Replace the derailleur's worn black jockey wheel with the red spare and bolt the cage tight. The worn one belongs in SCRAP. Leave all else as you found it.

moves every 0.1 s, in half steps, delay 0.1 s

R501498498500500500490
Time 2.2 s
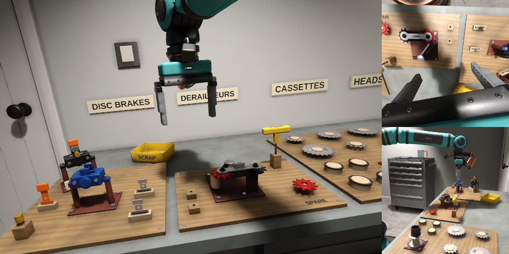C515 R495527368500600500407500463110

R514498497504502501500
R536498496510504502500
R571498492520508503500
R604498489528514504500
R631498485532518505500
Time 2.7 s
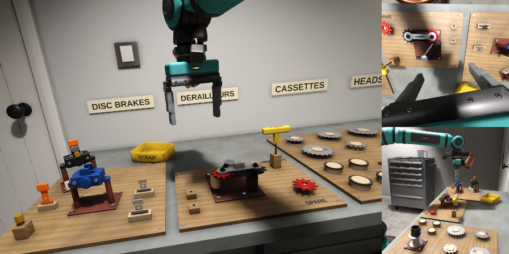C515 R503527368499600507406502466100

R644498484533520508500
R649498481531520507500
R652500480525518507500
R650500478519518507500
R650500478513518505500
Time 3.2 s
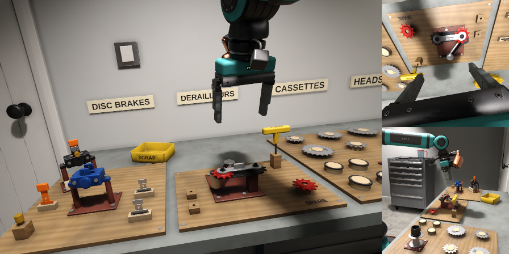C515 R528527365496597525403502478100

R633500478509518503500
R611500481508514503500
R575500487506510502500
R543500492
hold
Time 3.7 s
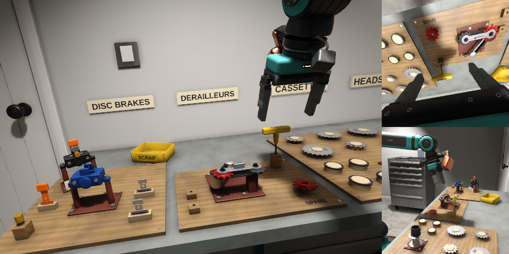C515 R550527361496595531401500487100

hold
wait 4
R501496496
hold
hold
hold
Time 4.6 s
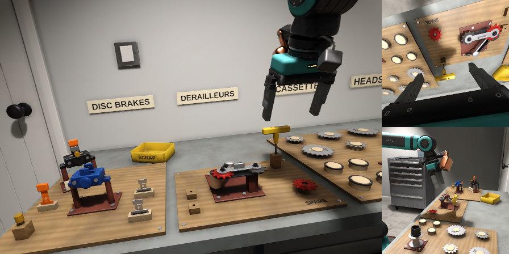C515 R551527361496595531401500488100

R500498500498500499500
R502504513492500499500
R504512531484500498500
R506526560473500499500
R507536581463500497500
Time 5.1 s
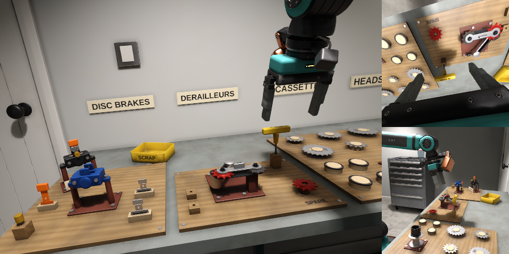C515 R551528365497597525401500487100

R510546595457500495500
R510556597455500494500
R507570581465500496500
R503580556475500498500
R502578530
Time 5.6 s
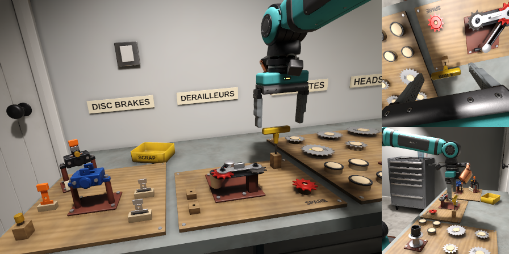C515 R553538381499600501401499488100

R500566513
R501544504
R500524500
hold
hold
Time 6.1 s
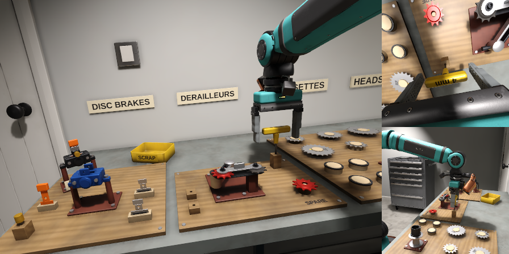C515 R553549384499600497401499488100

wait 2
R499498497500500500460
R501498498500500500460
R501498498500500500460
R501498498500500500460
R501498498500500500490
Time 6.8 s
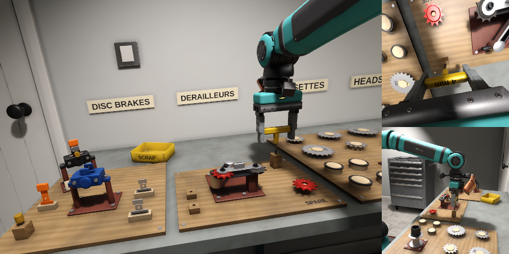C515 R553549383499600497401499488075

R499498497501500498490
R499486497503500499490
R499468496504500499500
R499436496
R499406496
R493384491502510501500
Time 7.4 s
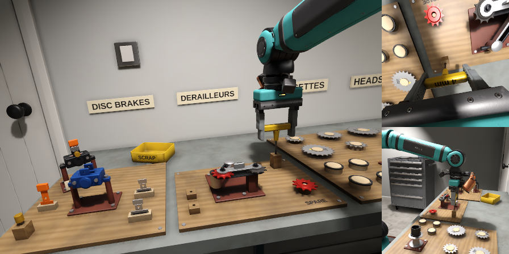C515 R553544383500600499401500488075

R479378482502530501500
R459396466502560501500
R439430452501588498500
R423464442500610500500
R416488438500622500500
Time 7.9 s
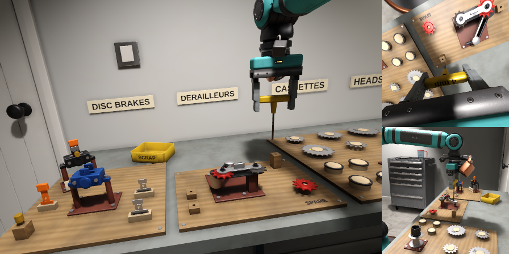C515 R547525379500600500402500518075

R414496433500628500500
R414498433500630500500
R412498432499630502500
R412498432499630502500
R412498432499630502500
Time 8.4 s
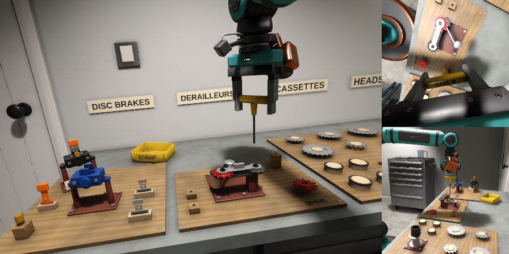C515 R532525368501600501440500580075

R413502435499628502500
R417508436499626502500
R430518445499606502500
R447528458499580502500
R469528474499548502500
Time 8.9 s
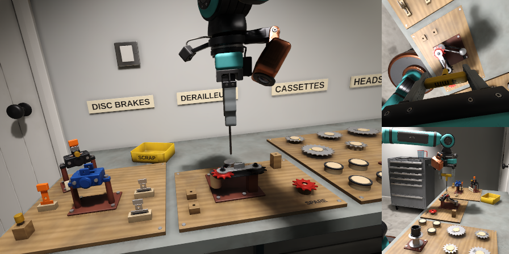C515 R514526355500600501524499597075

hold
hold
R499500497500504500500
hold
hold
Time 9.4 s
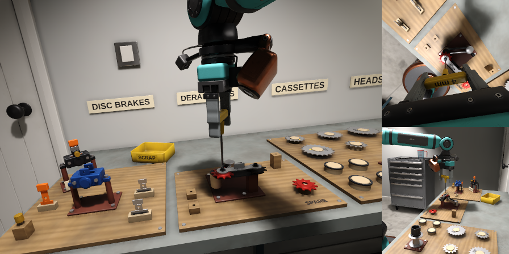C515 R512530353500600500539500592075

R501498498
hold
R501500498
R501504498
R501506498
R501508498
R503508499
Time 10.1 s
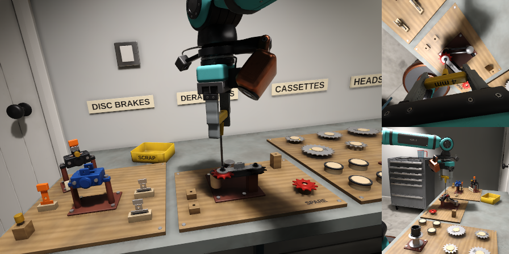C515 R511530353500600500539500592075

R503510499
hold
R501504498
R501502498500500500500
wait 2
R501502498500456500500
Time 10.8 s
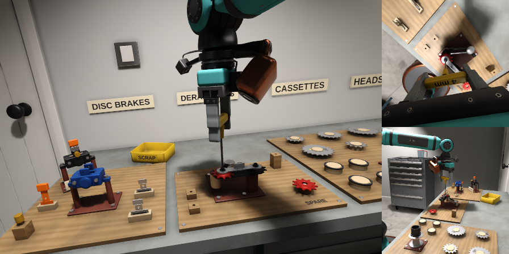C515 R511532353500600500539500592075

R501502498500412500500
R501502498500374500500
R501502498500358500500
R501502498500352500500
R501502498500350500500
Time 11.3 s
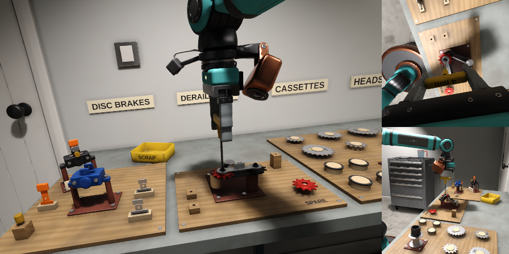C515 R511532353500600500480500598075

R501502498500348500500
R501502498500348500500
R501502498500348500500
R501502498500348500500
R501502496502348501500
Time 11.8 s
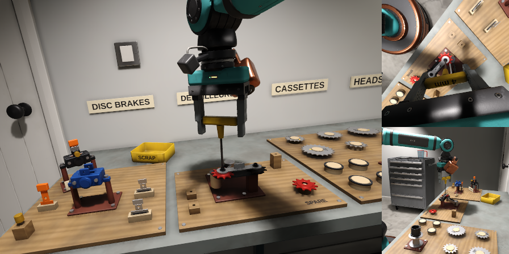C515 R511532353501600499407501537075

R501502496502348501500
R501502496502350501500
R501502498500350500500
R501502498498350499500
R501502498498348499500
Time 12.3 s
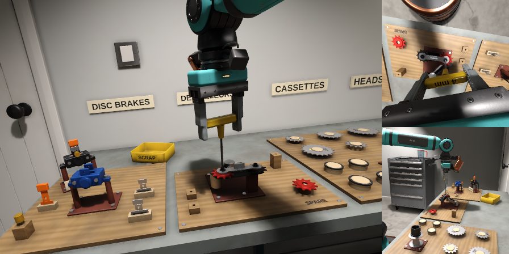C515 R512532353501600501423501436075

R501502498499348502500
R503502499499348502500
R501502498499348502500
R501502498498356499500
R501502498498392499500
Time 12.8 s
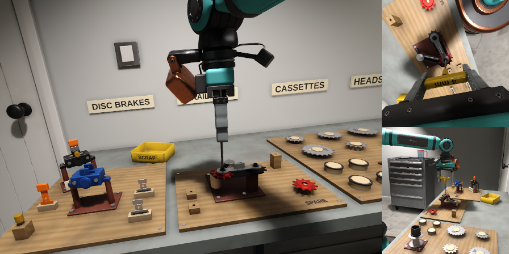C515 R512532353500600501501501400075

hold
R501502498499470502500
hold
R501502498500496500500
hold
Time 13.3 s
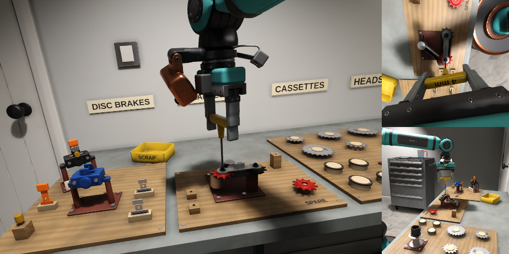C515 R512532353500600501538501407075

hold
R501498498
R501494498
R501488498
R501480498500502500500
R505476498500520500500
R509478499499546502500
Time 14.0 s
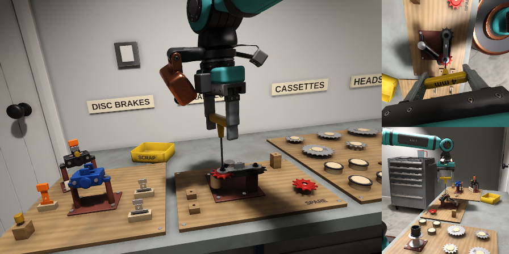C515 R512531353500600500538500407075

R515482501499582502500
R519484500499612502500
R523486502500634500500
R525488501500644500500
R525492501501650498500
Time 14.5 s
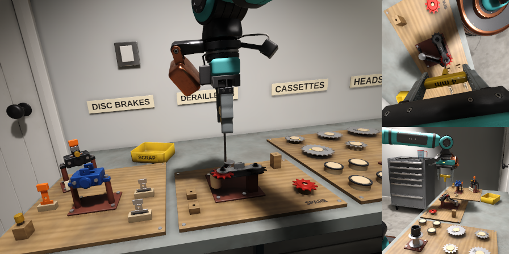C515 R514527353500600500478500402075

R525496501501652498500
R527498501501652498500
R527498501500652500500
R527496501502652501500
R525496501502652501500
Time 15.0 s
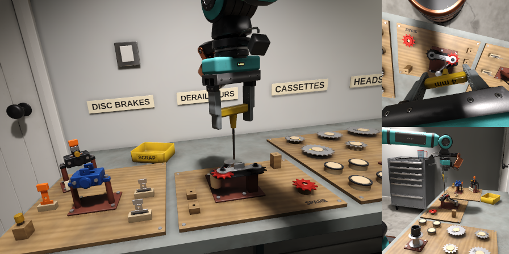C515 R519527354500600500406500465075

R525496502500652500500
R525498502500652500500
R525498502500654500500
R525498501500654500500
R525498501500654500500
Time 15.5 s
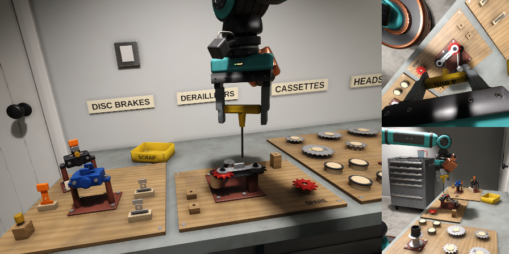C515 R524527354500600500420499560075

R525500501498652499500
R525504502498650499500
R525508502498644499500
R521512501500622500500
R517514500500596500500
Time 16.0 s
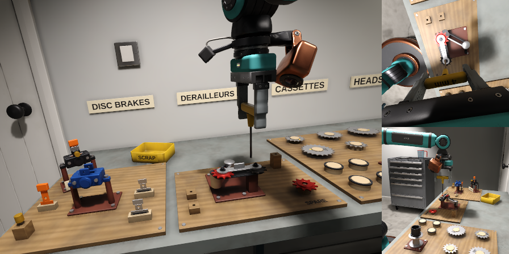C515 R528528355500600500505500600075

R511510500500560500500
hold
R503500499
hold
R501498498500502500500
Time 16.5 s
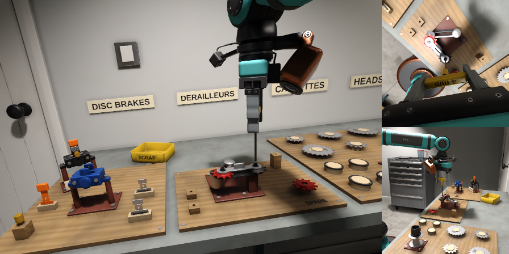C515 R530530355500600500538500592075

hold
hold
R501504498
R501510498
R501514496
R501512498500492500500
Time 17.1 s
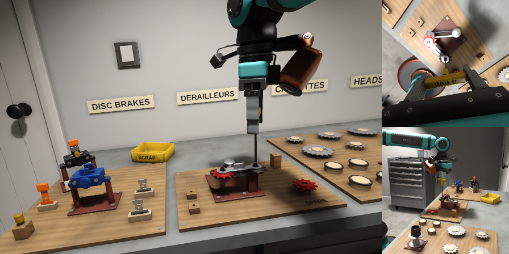C515 R530531355500600500539500592075

R501508498500456500500
R501504498500412500500
R501502498500376500500
R501502498500356500500
R501502498500348500500
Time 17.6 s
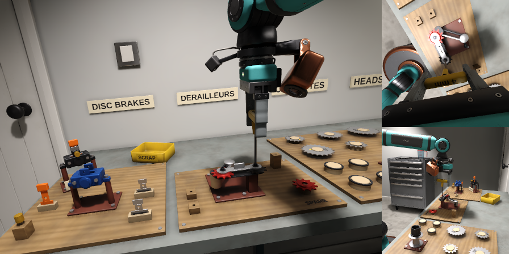C515 R530532355500600500488500599075

R501502496500346500500
R501502496500346500500
R501502496500346500500
R501502498500346500500
R501502498500346500500
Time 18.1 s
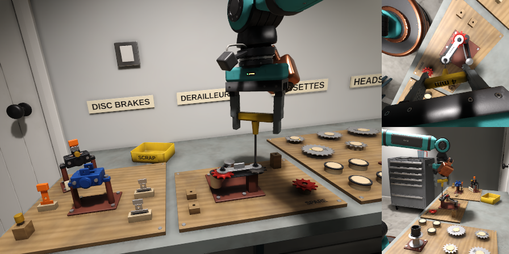C515 R530532355500600500415500552075

R501502498500346500500
R501502498500344500500
R501502498500344500500
R501502498500344500500
R501502498500346500500
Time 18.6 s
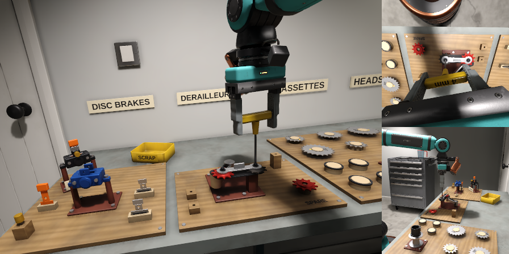C515 R530532355501600500411501455075

R501502498500346500500
R501502498499346502500
R501502498499346502500
R501502498499346502500
R501502498500346500500
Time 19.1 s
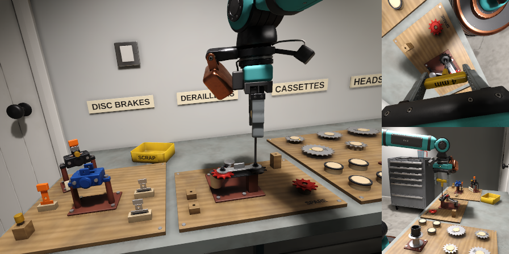C515 R530532355500600500500500400075

R501502498500344500500
R501502498500344500500
R501502498498344499500
R501502498498346499500
R501502498498346499500
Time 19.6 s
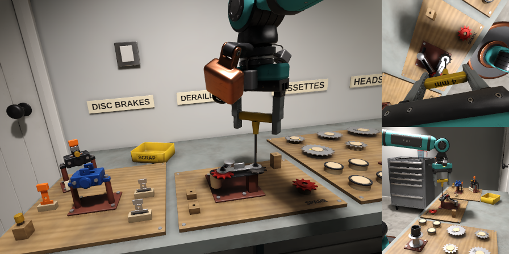C515 R530532355500600500585500447075

R501502498500354500500
R501502498500390500500
R501502498500434500500
hold
hold
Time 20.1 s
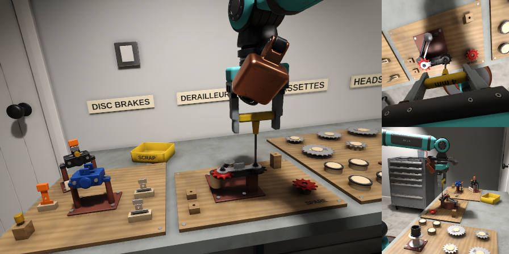C515 R530532355500600500599500511075

hold
hold
R501496498
R501490498
R501486498
R501484498500508500500
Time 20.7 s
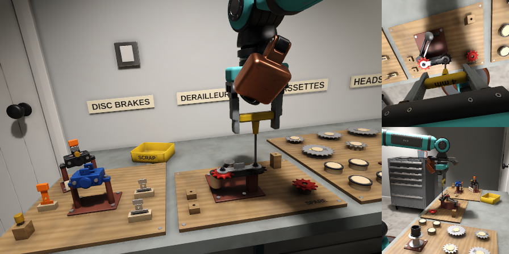C515 R530531355500600500599500512075

R501486498500546500500
R501492498500590500500
R501496498500626500500
R501496496500644500500
R501498496500652500500
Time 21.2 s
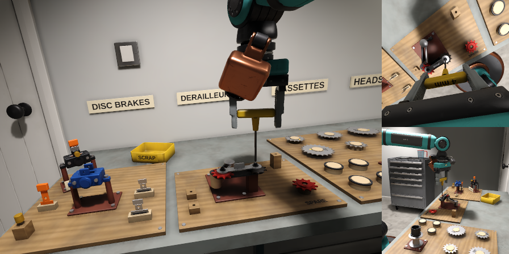C515 R530530355500600500595500469075

R501498498500654500500
R501498498502656501500
R501498498502656501500
R501496498502656501500
R501496498502656501500
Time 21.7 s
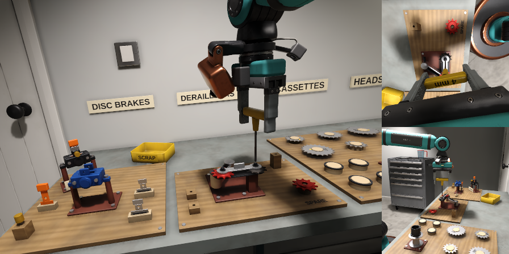C515 R530530355500600500514500401075

R501498498500656500500
R501498498500656500500
R501498498500656500500
R499498497500656500500
R499498497500656500500
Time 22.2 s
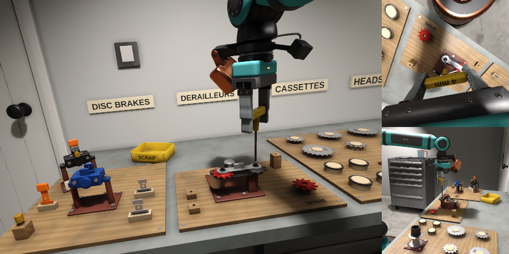C515 R530530355500600500423500437075

R499498497500656500500
R501498498501656498500
R501498498501656498500
R501498498501658498500
R501498498500658500500
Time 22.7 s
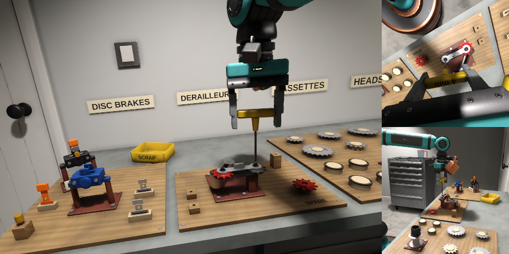C515 R530530355500600500406500533075

R501498498500656500500
R501496498500656500500
R501496498500656500500
R501498498500656500500
R501498498500656500500
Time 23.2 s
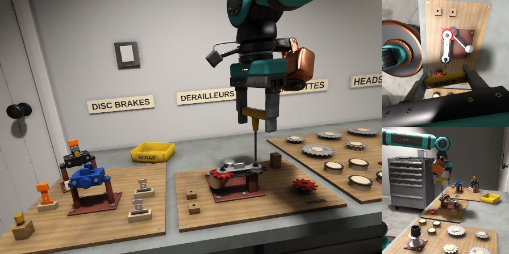C515 R530530355500600500479500598075

R501498498500650500500
R501502498500612500500
R501506498
R501512498
R501512498500502500500
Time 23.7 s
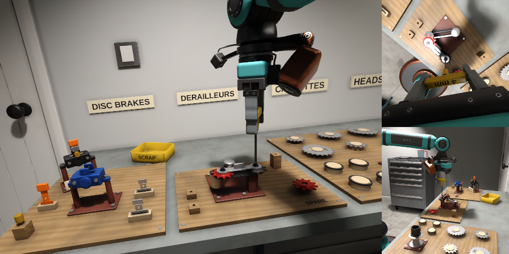C515 R530530355500600500545500589075

R501508498500458500500
R501504498500412500500
R501502498498374499500
R501502498498354499500
R501502498500346500500
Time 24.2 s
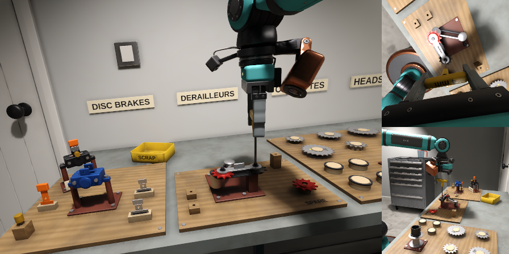C515 R530532355500600500506500600075

R501502496500344500500
R501502496500342500500
R501502498500342500500
R501502498500342500500
R501502498500342500500
